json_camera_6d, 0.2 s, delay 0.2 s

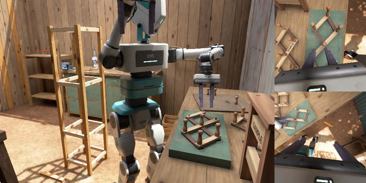R 0 -252 793, 1 96 27, -87 14 -48, 128. L 372 74 1022, -3 100 -7, -99 -2 10, 40. Base. Camera 515, -1 -96 -27
{"right": {"position": [0.000, -0.252, 0.793], "rotation": [0.500, 0.232, -0.835, -0.866, 0.142, -0.479], "gripper": 0.128}, "left": {"position": [0.372, 0.074, 1.022], "rotation": [-0.096, -0.070, -0.993, -0.995, -0.021, 0.098], "gripper": 0.040}, "base": [0.000, 0.000, 0.000]}

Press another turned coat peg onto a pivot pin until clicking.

{"right": {"position": [0.001, -0.253, 0.794], "rotation": [0.500, 0.231, -0.835, -0.866, 0.141, -0.480], "gripper": 0.128}, "left": {"position": [0.456, 0.047, 1.111], "rotation": [0.100, -0.030, -0.995, -0.994, 0.034, -0.101], "gripper": 0.040}, "base": [0.000, 0.000, 0.000]}
